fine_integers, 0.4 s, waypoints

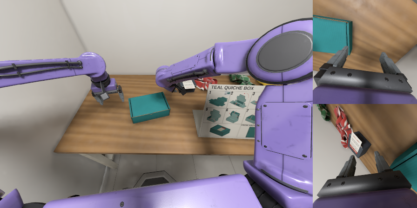R 599 -193 155, 48 -51 -71, -47 54 -70, 57. L 501 178 179, 9 2 -100, -11 99 2, 94. Base. Camera 126 -9 584, 62 -7 -78, -11 -99 0
59851,-19270,15464,-9437,24926,-10044,5651,50120,17754,17936,-1660,30493,308,9400,0,0,0

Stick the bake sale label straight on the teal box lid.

61994,-26428,11730,-13996,21076,-15471,5651,50129,17768,17916,-1661,30500,311,9400,11,0,2
